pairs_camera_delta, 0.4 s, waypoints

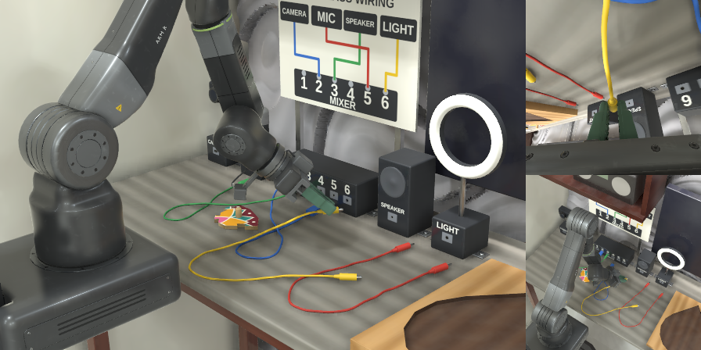R 122 58 1482, 75 59 28, -7 -36 93, 11. Base. Camera 679, -3 -93 -36

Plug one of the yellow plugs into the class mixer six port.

position x=-6 y=-14 z=+56 rotation rx=-0.6 ry=-26.9 rz=-10.2 grip=-11 | base forward=+0 left=+0 turn_left=+0.0
